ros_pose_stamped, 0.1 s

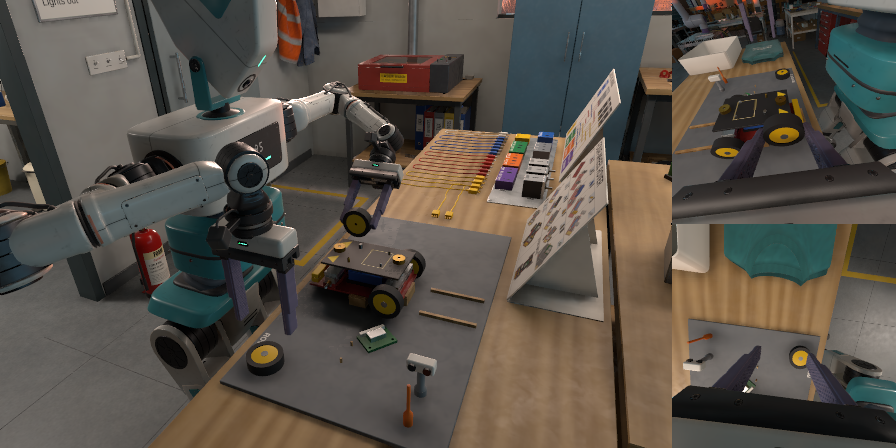R 341 -296 177, 0 0 -100, -100 1 0, 84. L 305 169 125, -2 -82 -57, -100 2 0, 70. Base. Camera 732 -789 658, -41 79 -46, 90 43 -5
right_pose: {position: {x: 0.3406, y: -0.2955, z: 0.1771}, orientation: {x: -0.703, y: 0.711, z: 0.000, w: 0.002}}
right_gripper: {position: 0.0837}
left_pose: {position: {x: 0.3053, y: 0.1690, z: 0.1247}, orientation: {x: 0.619, y: -0.635, z: 0.324, w: 0.331}}
left_gripper: {position: 0.0702}
base: {forward: 0.0000, left: 0.0000, turn_left: 0.000}

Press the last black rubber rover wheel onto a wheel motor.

right_pose: {position: {x: 0.3406, y: -0.2956, z: 0.1771}, orientation: {x: -0.703, y: 0.711, z: 0.000, w: 0.002}}
left_pose: {position: {x: 0.3053, y: 0.1676, z: 0.0949}, orientation: {x: 0.619, y: -0.636, z: 0.322, w: 0.329}}
left_gripper: {position: 0.0603}
